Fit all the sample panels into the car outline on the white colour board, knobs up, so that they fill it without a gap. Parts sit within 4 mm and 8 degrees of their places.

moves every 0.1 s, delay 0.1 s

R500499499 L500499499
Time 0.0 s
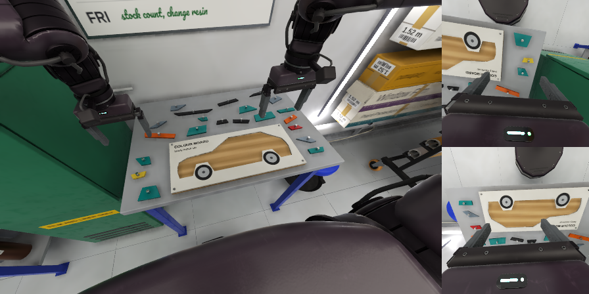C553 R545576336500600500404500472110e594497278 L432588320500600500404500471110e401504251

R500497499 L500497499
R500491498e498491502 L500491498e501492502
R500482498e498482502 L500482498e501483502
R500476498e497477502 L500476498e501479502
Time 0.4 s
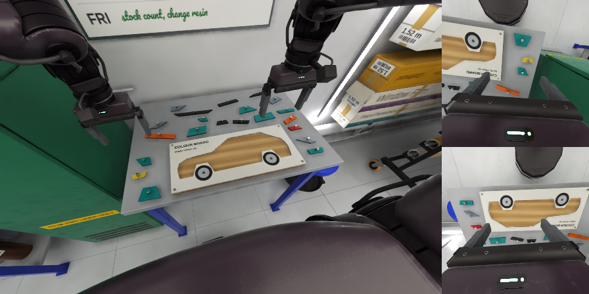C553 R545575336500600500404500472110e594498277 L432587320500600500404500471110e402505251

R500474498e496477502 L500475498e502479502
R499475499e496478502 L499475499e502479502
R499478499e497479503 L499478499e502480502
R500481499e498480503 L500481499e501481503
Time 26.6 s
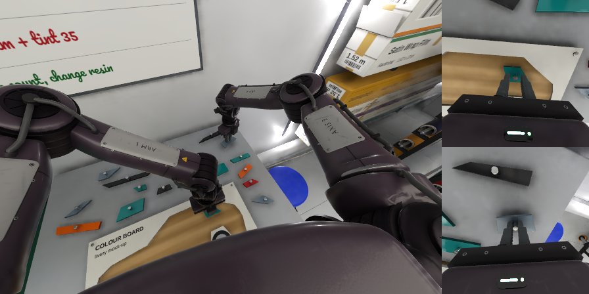C553 R510656377500600501568500573010e553551322 L489653288500600500591500541023e428540287

R488481467499504499500 L459495511500494500500e465489487
R483488458500505500500 L446493516500493500500e457486481
R481494452500506500500 L437494519500493500500e452488475
R481497448500506500500 L434497520500493500500e451495471
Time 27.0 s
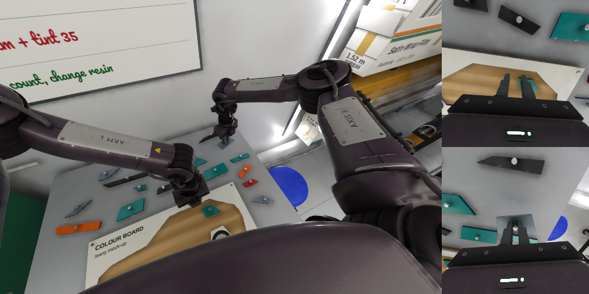C553 R505649364500600500573500569010e558547322 L473651293500600500588500548023e416537282

R481499446500505500500 L433499520500493500500e452505468
R480499447499505500500 L432500521500492500500e454515466
R480500447499505500500 L432500521500492500500e461519467
R480500447500505500500 L432500520500493501500e471514471
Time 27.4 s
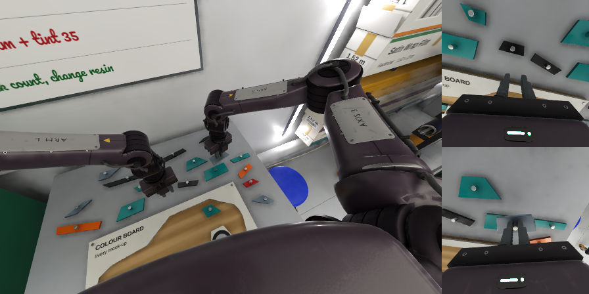C553 R496648339500600500579500561010e561548322 L440651304500600500581500559023e390540264

R481500446500506500500 L433500520500493501500e480509477
R482500447499506500500 L433499521501492501500e485512482
R481500448500505500500 L433499522501492500500
R481500447500505500500 L433500521500492500500
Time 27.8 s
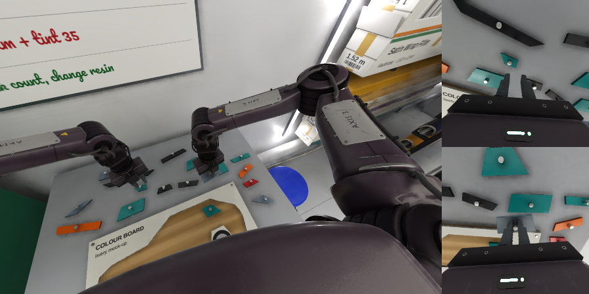C553 R489648319500600500583500555010e556550322 L414651313500600500575500566023e384544256

R481499447500506500500e468502498 L433499522500493501500e500510502
R481499448499506500500e464497496 L435499521500493501500
R483501452499505500500e464500494 L440501519500492501500
R486504458500505500500 L447504517501493501500e513515521
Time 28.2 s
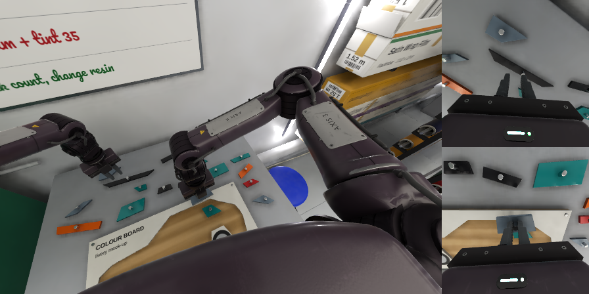C553 R479648293500600500588500547010e539551321 L381651323501600499566500576023e385548258

R490508468500505500500 L462511513501494501500e514523521
R494510479500504501500 L477516507500495501500e515524520
R498506490500502501500 L490510504501497501500
R501501496
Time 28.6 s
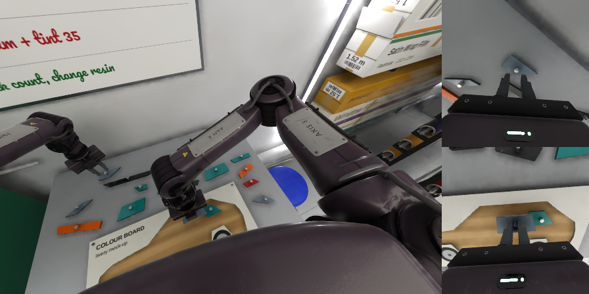C553 R475652281500600500591500542010e532555319 L365656328500600499559500581023e390555263

hold
hold
hold
hold
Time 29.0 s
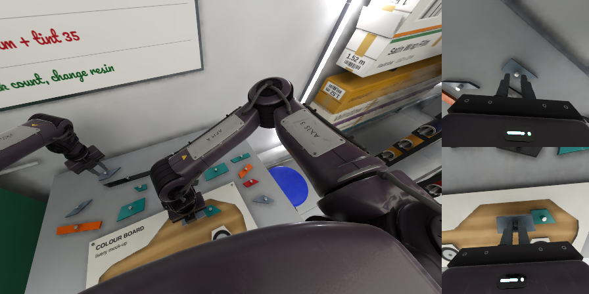C553 R475652281500600500591500541010e531555319 L365656328500600500559500581023e389555263

R502500501
R502500501 L503499499
hold
hold
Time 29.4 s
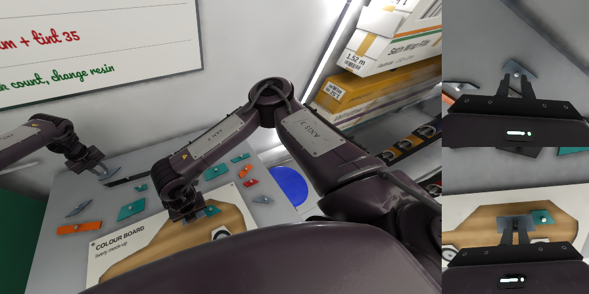C553 R475652281500600500591500541010e531555319 L365657328500600500559500581023e389555263

hold
R501508499 L501504500499502500500
R501516498 L501508501499503500500
R501517499 L502510500500502500500
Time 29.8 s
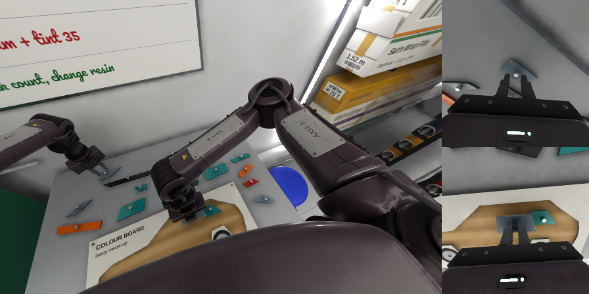C553 R475655281500600500591500541010e531557319 L365658329500600499560500580023e391557265

R501514500 L502510498
R502509500 L501510498
R503505500 L501508498
L502504498
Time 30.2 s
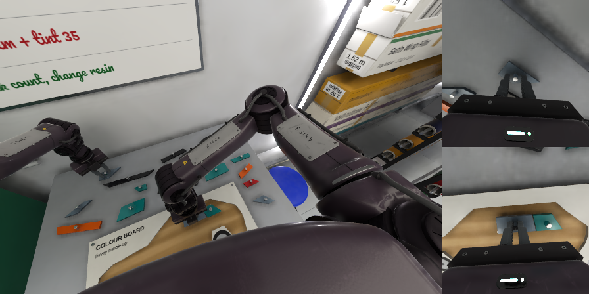C553 R475660281500600500591500542010e531560318 L365663329500600500561500579023e392560266

hold
hold
hold
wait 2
L502498498
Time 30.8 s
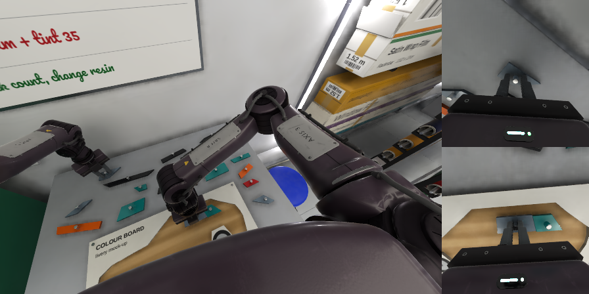C553 R475661281500600500591500541010e531560318 L365664329500600500561500579023e392560266

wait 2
L501498498
hold
R501500498500500500513 L502498498500500500476
hold
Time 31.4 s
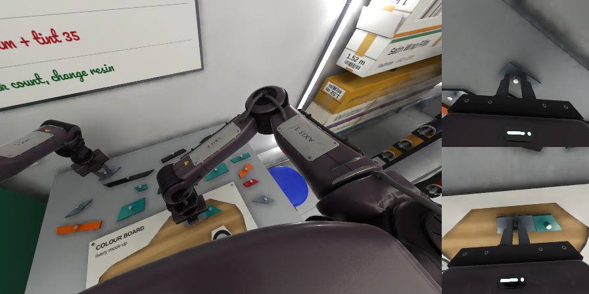C553 R475661281500600500591500541010e531560318 L365664329500600500561500579023e392560266

hold
hold
hold
hold
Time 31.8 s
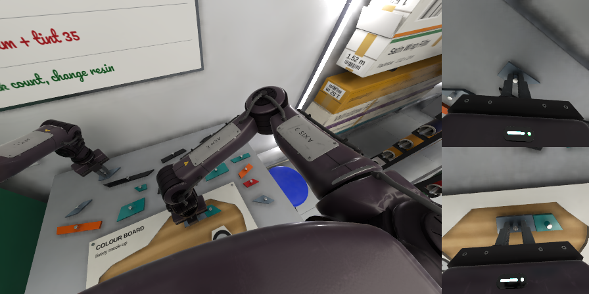C553 R475661281500600500591500541023e530560318 L365664329500600500561500579011e392560266

R502497500 L502497498
R502484500 L502484498
R502473500 L503470498500502500500
R509479500500503500500 L511467492500513500500
R518491502500506500500 L522472486500525500500
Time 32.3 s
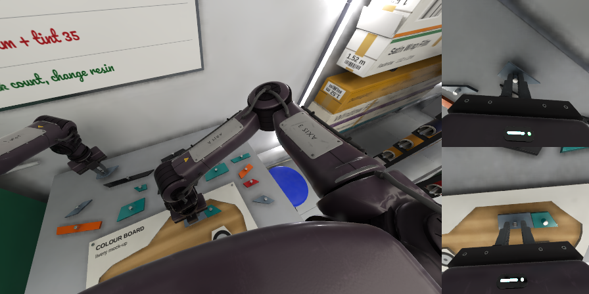C553 R476653281500600500591500541023e533556319 L366656328500600500564500577011e388553262

R528494506500509500500 L534480478500537500500
R536492508500511500500 L545488472500545500500e484488474
R543494510500511500500 L553494468500548500500e487491476
R546498510500511500500e547494504 L557497466500549500500
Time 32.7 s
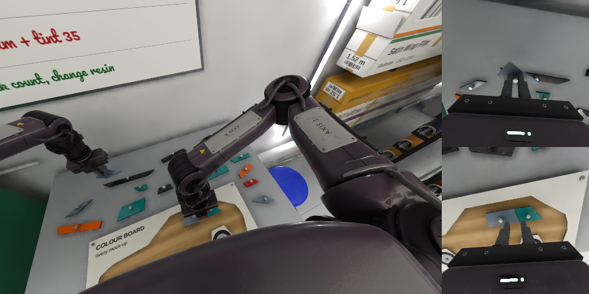C553 R489651285500600500596500528023e549554322 L382648319499600500596500528011e381546250

R546500510500511500500e549495501 L559499465499549499500
R546500510500511500500e550496496 L558499465499548499500e496499492
R546500511500512499500 L557500464499548500500e496504494
R546500510500512499500 L557500464500549500500e501502502
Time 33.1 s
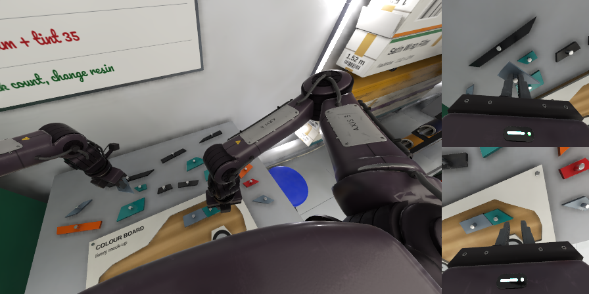C553 R506651289500600500599500513023e565553322 L404648306500600500593500464011e378544245

R546500510500511500500 L557499465500549499500e506497511
R546500510500511500500 L558499465499548499500
R547500510500511500500 L558499466499548500500
R546500510500511500500 L557500466500549500500
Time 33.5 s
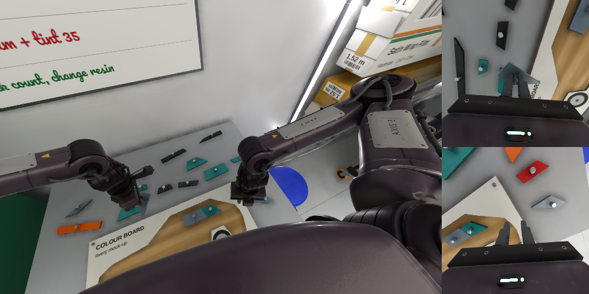C553 R528651295500600500600500493023e596551310 L432648289500600500535500406011e381543252

R542502509500511500500 L552501468500549499500
R536506508500511499500 L545504471500547499500e527500535
R526512506500510499500 L533508478500542500500e525501531
R517516504501508500500e512509484 L521510486499534500500e519502523
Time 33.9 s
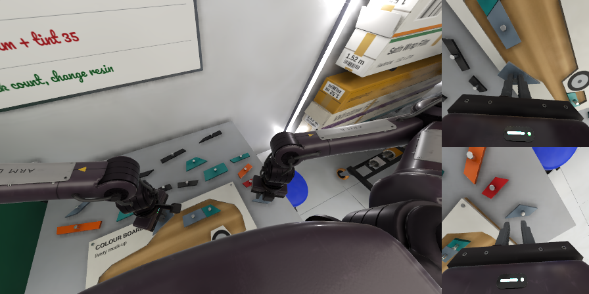C553 R545653299500600500597500476023e612553295 L453649276500600500463500407011e391543267

R508511502501505499500e506509493 L510506493499519499500
R502503499e501503500 L502502497
R499499498500500500500
hold
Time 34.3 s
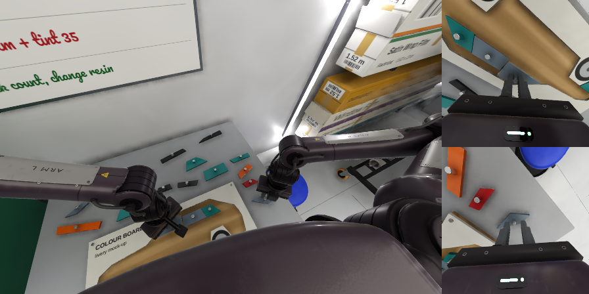C553 R548657300500600500596500470023e614555292 L457652273500600499442500419011e394544269

R500499499
hold
hold
L499500500
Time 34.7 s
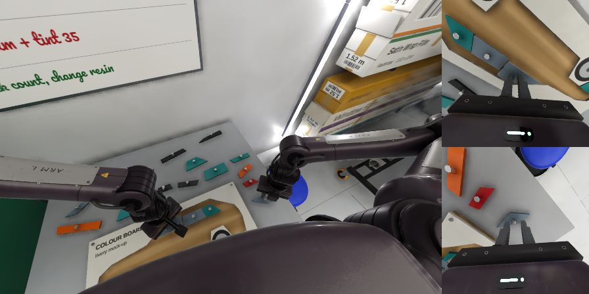C553 R548657300500600500596500471023e614555292 L457652273500600500442500418011e394544270

R498499499 L498500500
hold
L499500499
hold
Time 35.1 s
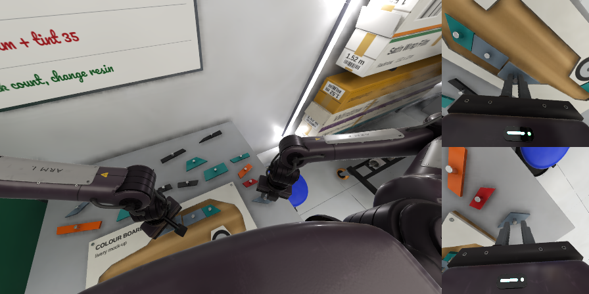C553 R548657300500600500596500471023e614555293 L457652274500600499442500418011e394544269

hold
R500488499500513500500
R499478499500528500500
R499484498500540500500
R500494498500548499500
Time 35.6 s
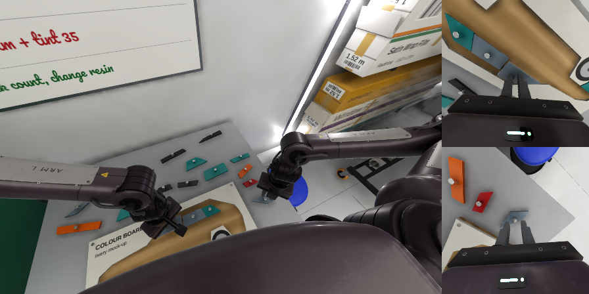C553 R548651300499600500584500445023e616554290 L457652274500600499442500418011e394544269

R499499499500552499500
R499500499500552500500e497498503
R499500499500552500500
R499499499500552500500
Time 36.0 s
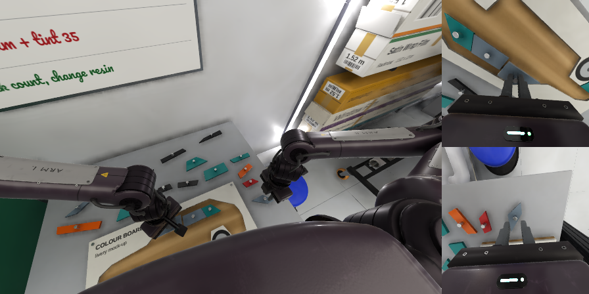C553 R548651300500600500521500402023e615554291 L457652274500600499442500418011e394544269

R499502498500552500500
R500506498500551499500
R499512499500545499500
R499516499501537500500
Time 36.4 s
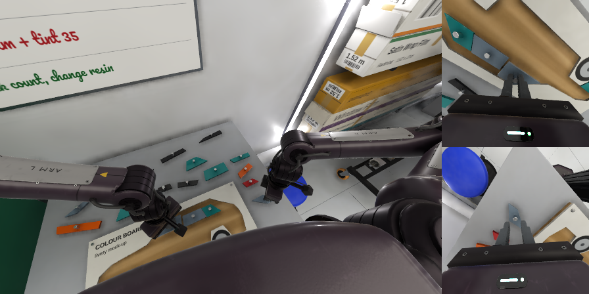C553 R548652300500600500447500415023e615556292 L456652274500600500442500418011e394544269

R499511499500522500500
R500503499500507500500
hold
R500499498
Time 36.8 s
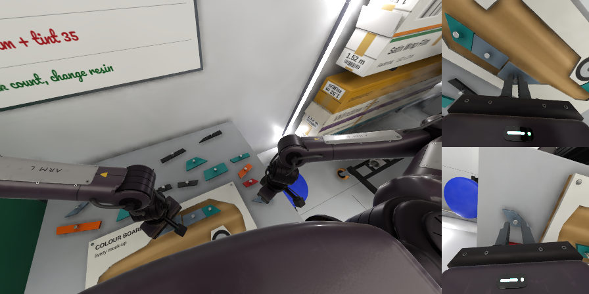C553 R547656300500600500426500433023e614557292 L457652274500600499442500418011e394544269

hold
hold
R500505499 L499508498
R500511499e496501505 L498517498
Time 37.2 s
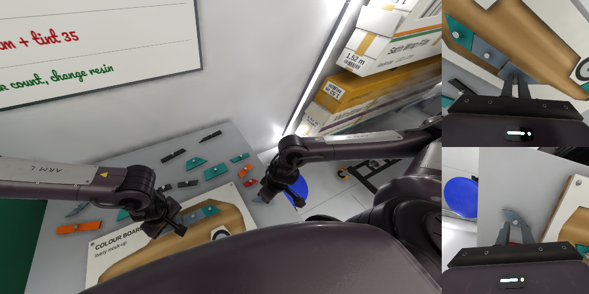C553 R548657300500600500426500433023e614557292 L456653274500600499442500418011e394545270

R500512499e494501506 L498518498501500500500
R499509500 L499514499
R499508499 L500509499
R500507498 L501505499
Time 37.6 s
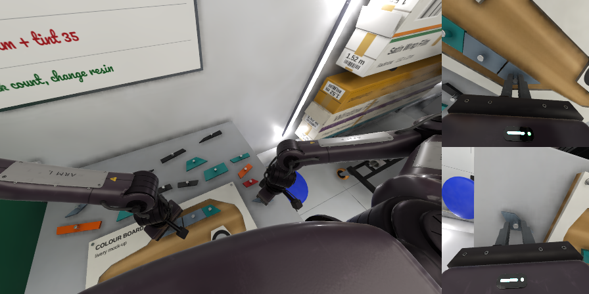C553 R548662300500600500426500433023e613558294 L456660273500600500442500418011e395549270

R500504498 L501502499
hold
hold
R499499499500501500476 L500500499500500500513
hold
